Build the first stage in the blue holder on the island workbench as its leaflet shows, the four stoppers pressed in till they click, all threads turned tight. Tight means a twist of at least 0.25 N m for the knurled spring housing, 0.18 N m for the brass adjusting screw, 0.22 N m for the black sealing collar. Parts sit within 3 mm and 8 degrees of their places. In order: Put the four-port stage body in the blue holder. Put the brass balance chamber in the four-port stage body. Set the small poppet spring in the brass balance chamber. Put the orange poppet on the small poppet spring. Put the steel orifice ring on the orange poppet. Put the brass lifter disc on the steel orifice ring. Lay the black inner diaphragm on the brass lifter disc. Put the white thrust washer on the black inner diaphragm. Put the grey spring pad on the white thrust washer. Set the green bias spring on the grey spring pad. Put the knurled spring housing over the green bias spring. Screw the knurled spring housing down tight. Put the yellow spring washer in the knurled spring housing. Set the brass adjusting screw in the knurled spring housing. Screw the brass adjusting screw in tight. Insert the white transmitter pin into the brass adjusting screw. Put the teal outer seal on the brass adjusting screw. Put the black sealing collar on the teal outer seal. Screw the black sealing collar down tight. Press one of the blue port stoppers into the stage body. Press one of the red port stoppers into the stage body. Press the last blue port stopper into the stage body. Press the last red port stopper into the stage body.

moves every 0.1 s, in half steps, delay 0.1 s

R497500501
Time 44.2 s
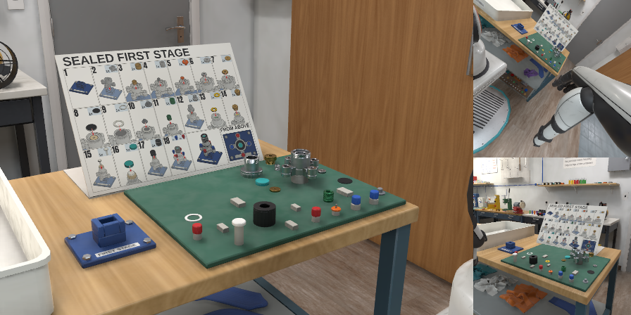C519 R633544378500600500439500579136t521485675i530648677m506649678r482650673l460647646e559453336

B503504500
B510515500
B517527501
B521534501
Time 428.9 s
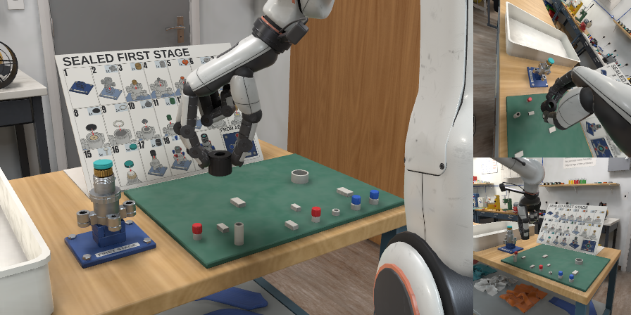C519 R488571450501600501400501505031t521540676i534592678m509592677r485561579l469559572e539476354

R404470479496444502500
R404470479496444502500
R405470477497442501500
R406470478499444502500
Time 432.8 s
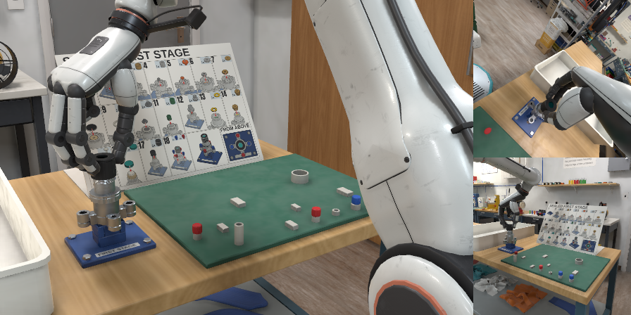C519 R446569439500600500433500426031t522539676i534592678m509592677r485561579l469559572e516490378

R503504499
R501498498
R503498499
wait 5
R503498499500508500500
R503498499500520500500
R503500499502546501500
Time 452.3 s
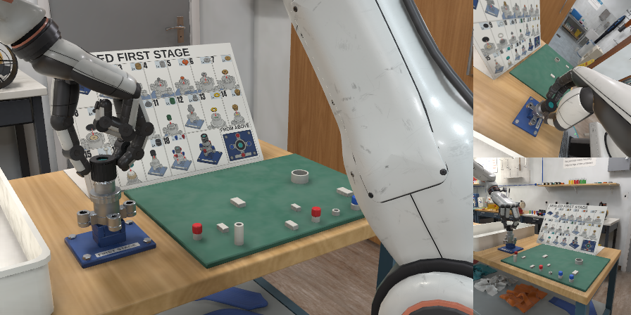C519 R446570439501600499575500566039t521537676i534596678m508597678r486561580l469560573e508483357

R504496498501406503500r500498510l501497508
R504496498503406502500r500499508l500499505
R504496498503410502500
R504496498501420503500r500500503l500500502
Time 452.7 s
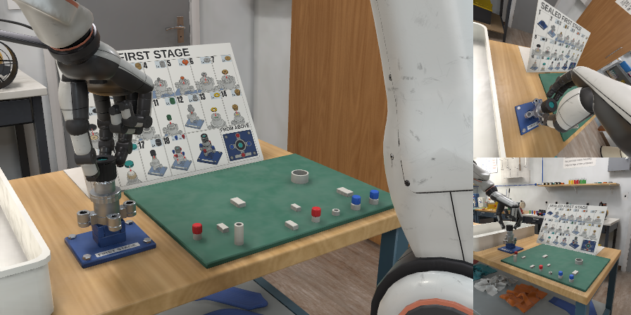C519 R446570439501600499514501599046t521533676i534600678m508600678r486558589l469556580e526476346

R503496499501430503500r500500503l501500502
R503494499502440504500l501500502
R504494501502452504500l501500502
R504496501501458503500
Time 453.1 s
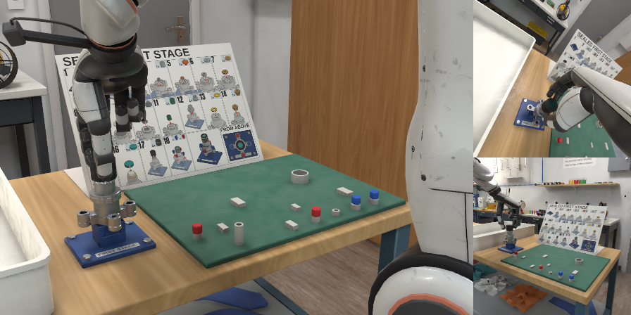C519 R446570438502600500457501590046t521533676i534600678m508600678r486557593l470556583e535474341

R503498502501462503500l500499502
R503498502501464503500
R504498501499466502500
R503498502499466502500
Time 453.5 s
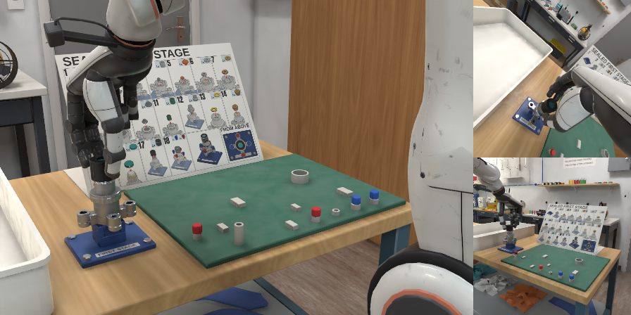C519 R446570438501600500436501577046t521533676i534600678m508600678r486557594l470556585e536474341

R502498501501464503500
R502498501501462503500
R502498501500458500500
R502498501498456499500
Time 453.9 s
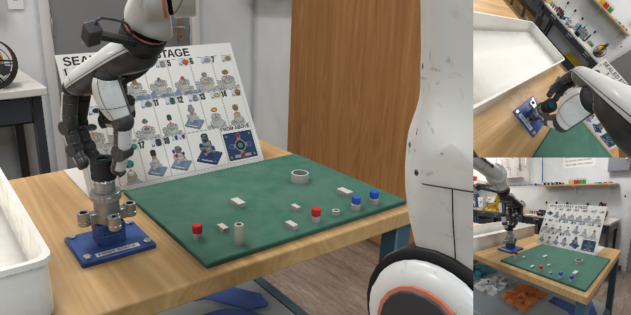C519 R446570439500600501418500557046t521533676i534600678m508600678r486557594l469555585e535475344

R502498501499450502500
R503498499499444502500
R503500499497440501500
R502500501497432501500
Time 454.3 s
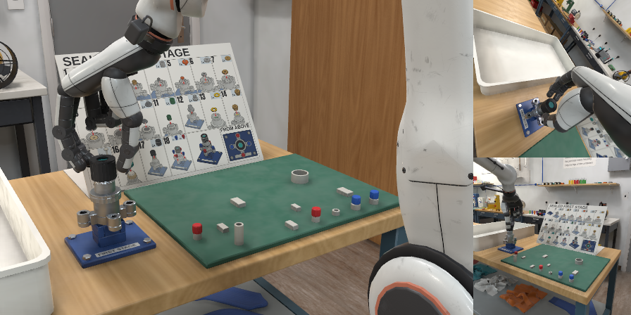C519 R446570439501600501403500523046t521533676i534600678m508600678r486557594l469555585e532476351

R502500501497426501500
R502498501497422501500
R502498501498420499500t501504500i500496500m501496500
R502500501497416498500
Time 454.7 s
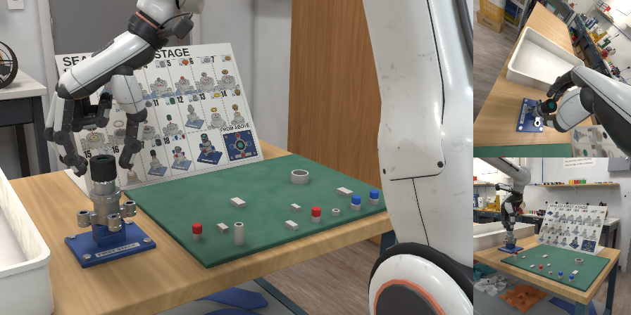C519 R446570439500600501405500470046t521533676i534600678m508600678r486557594l469555585e525481364

R500500500497434498500i500496500m500496500
R502500501497460498500t500503500i500496500m500496500
R501498498497480498500
R501500498497492498500t500503500
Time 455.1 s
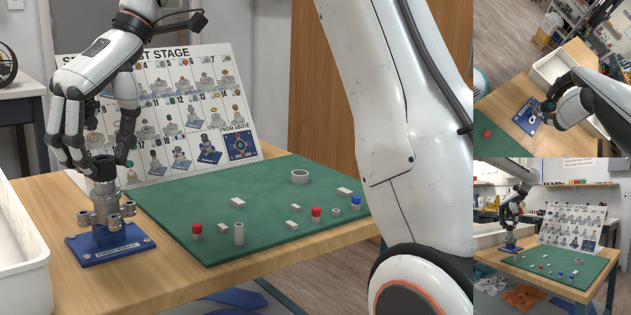C519 R446570439499600501430500429037t522537676i534595678m509595678r486557594l469555585e517488377

Ri499499500
Rt500508498i499496499m500496499r500500496l501501496
Rt500508498
Rt501509498m500496498r500500496l501501496
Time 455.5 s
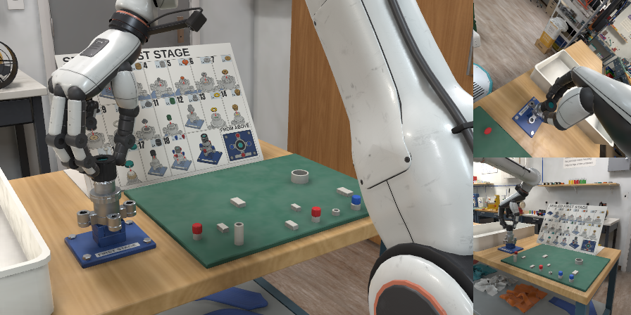C519 R446570439500600500432500426033t522539676i533593678m509593678r486557593l470556584e516489378

Rt501510498i499496499m499495498r500500496l501501496
R501498498500508500500t501509498m499496498r500500496
R501498498500520500500t501510498i499495499m500495499r500501496l500501497
R501498498502544501500i500495499r499501496l500501497
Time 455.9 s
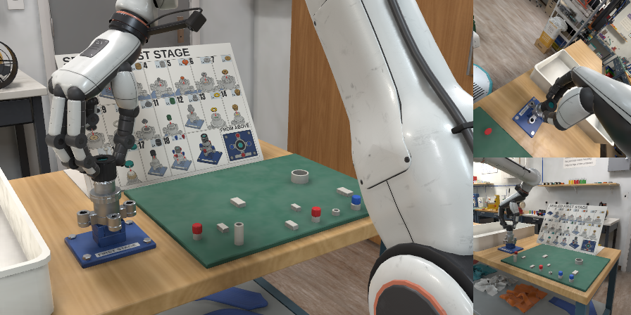C519 R446570439500600500431500428032t522539676i533592678m508593677r486557587l470557578e517489378

R503498499502570501500
R504498498502582501500t500510498r499501496l500501497
R504498498503582502500
R504498498503578502500t501511498m499494498r500501497l500501497
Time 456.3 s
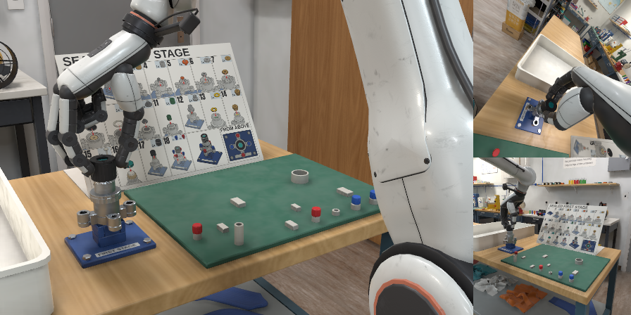C519 R446570439501600499406501466031t521539676i534592678m509592678r486558583l469559575e524482367

R504498498503574502500r500502498
R504498498503568502500
R501498498503562502500t502508498i499496499m500496498r500502499
R501498498503554502500t502507498i499497499m500496499
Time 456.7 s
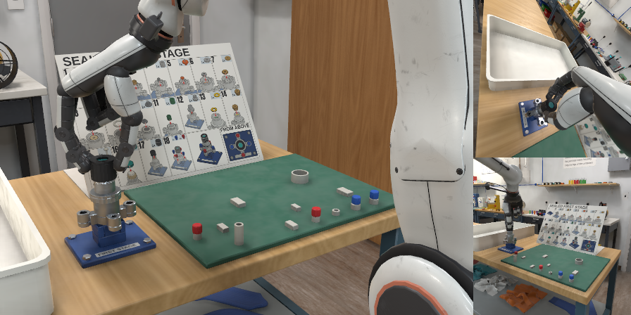C519 R446570439501600498402501521031t521540676i534592678m508593678r486560580l469560572e531476352

R502498497504548501500t501506498
R501498498503544499500t501507499
R501498498503540499500t501509498i499495499m500494498
R503498499503538499500t502511498
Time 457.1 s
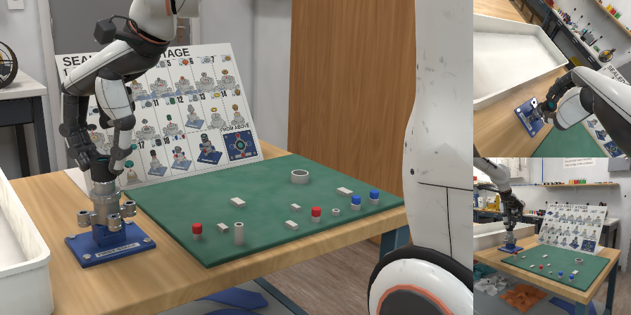C519 R446570439500600499417501556032t521540676i534592678m508593678r486561579l469560572e535475344

R503500499503536499500i499494499m500494498
R501498498501536498500
R501498498501534498500t501509498
R501500498501536498500t501508498i499495498
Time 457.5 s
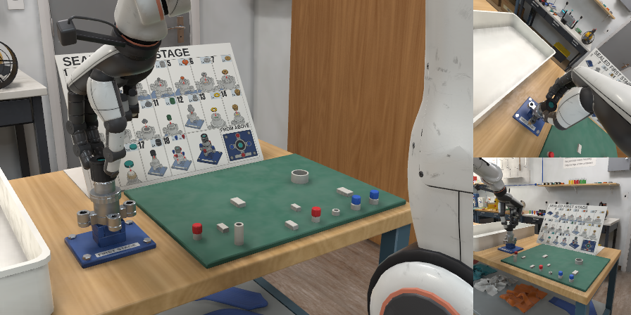C519 R446570439500600499438500579031t521540676i534592678m509593678r486561579l469560572e536474341

R501500498501540498500t501507499i500496499m500495499
R501500498501544498500t501506499m500496499
R501500498501550498500t501507499
R501500498501560498500
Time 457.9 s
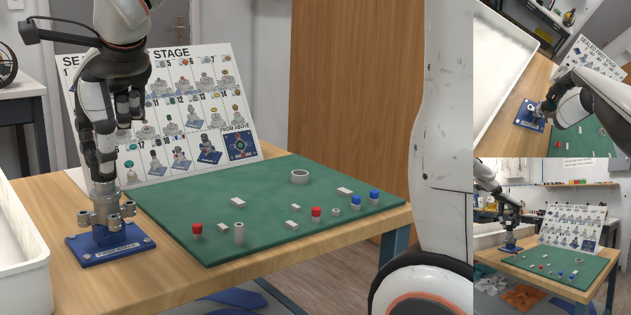C519 R446570439500600500462500592032t521540676i534592678m509593678r486561579l469560572e535474341

R501500498500574500500t501505499i499497499
R503500499498584499500t501504499m500496499r499500500l500500501
R502500501499592497500t501503499i499498499m500497499r499500501l501499502
R500500500498592496500r500499502
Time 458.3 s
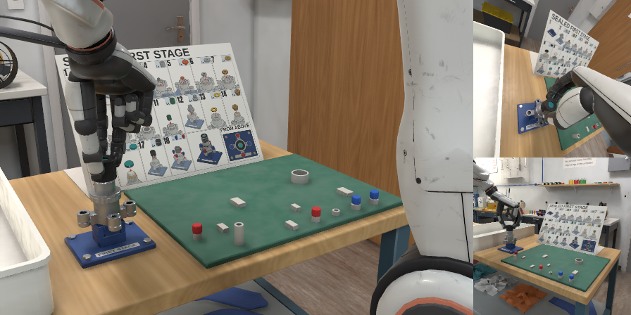C519 R446570439498600500514500599032t521539676i534593678m509593678r486561579l469560572e528476345

R500500500498592496500t500505499r500499502l501499502
R501500498498594496500t501508498i499496499m500496498r500500501l501500501
R503500499497594498500t501510498i499495499m500495498r500501499l500500499
R503500499497594498500t501511498r500501498
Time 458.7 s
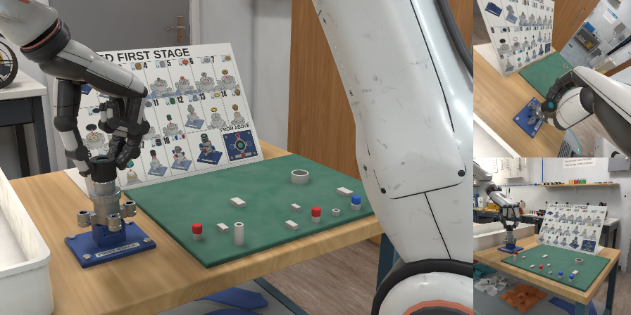C519 R446570439499600501575500566032t521539676i534592677m509592678r486560582l469558574e510483356

R503500499496584499500t501508499i500496500m500496499
R501502498497548501500t500503500i500499500m500499500r500500501l501500501
R503500499498502499500t500499500i500501500m500501500
R503500499498456499500t501499500i500502500m500502500
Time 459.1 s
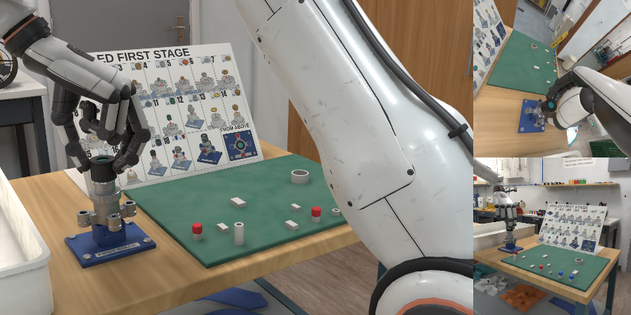C519 R446570439500600501599500516032t520539677i534592678m509593678r486560580l469559573e498492367

R501500498498426499500t500498500i500503500m500502500
R502498497500410500500t500498500i500503500m500503500
R502496497500406500500t500496500i500504500m500504500
R504496498502406501500i500504500m500505500r500498503l501498503
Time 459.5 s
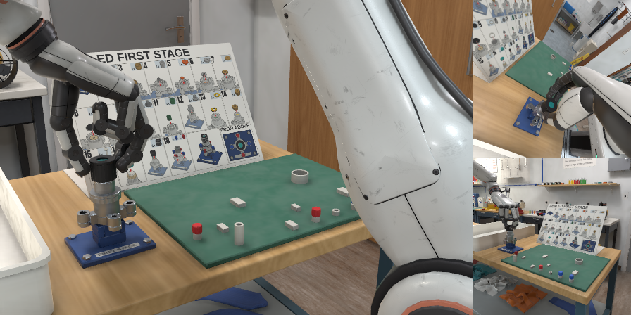C519 R446570439501600500581499559037t521536677i534595678m509595678r486560582l469559574e506485358

R502496497501406503500r500497505l501498505
R502496497501406503500i500502500r500499504l500499505
R504494498501410503500r500500503l500499503
R504494498502414504500r500500503l500500502
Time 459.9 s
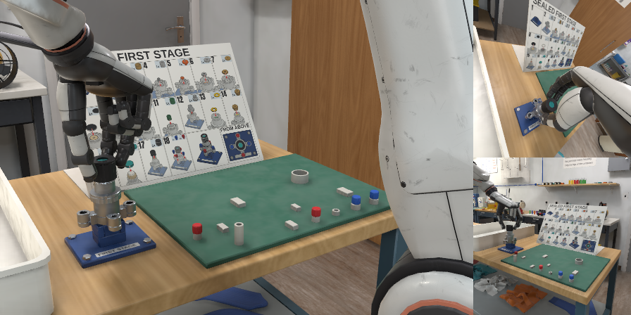C519 R446571439501600499515501599045t521533677i534599678m509600678r486558587l469557579e527476346

R504496498502422504500l500500502
R504496498502436504500r500500503l501500502
R504494501502446504500r500500503l501500502
R503494502501456503500r500500503l501500502
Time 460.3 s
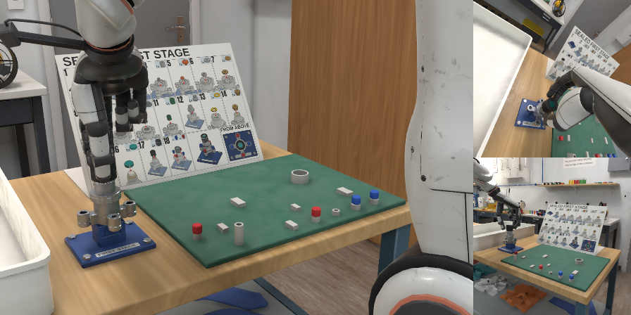C519 R446570438501600499466501594045t521533677i534600678m509600678r486558590l469556581e534474342

R503496502501460503500r500500503l500500502
R504498501501464503500r500499502l500499502
R504498501501466503500
R502498501500466500500
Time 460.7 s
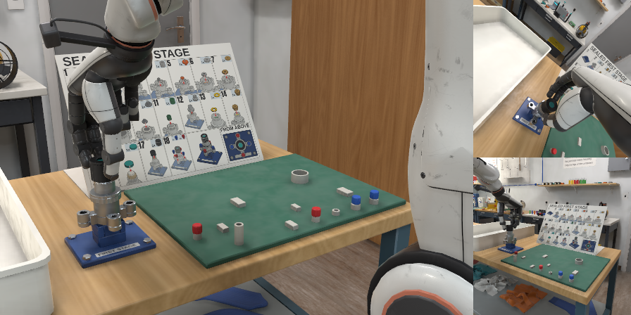C519 R446570438501600500436500577045t521533677i534600678m509600678r486557594l469556584e536474341

R502498501500464500500
R502498501499462502500
R502496501499460502500
R502498501499456502500
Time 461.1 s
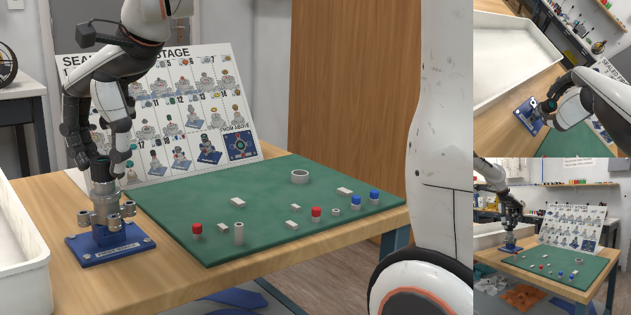C519 R446570438501600501420501560045t521533677i534600678m509600678r486557594l469555585e535475343

R503498499499452502500
R502498501499448502500
R502498501497442501500
R502498501497436501500
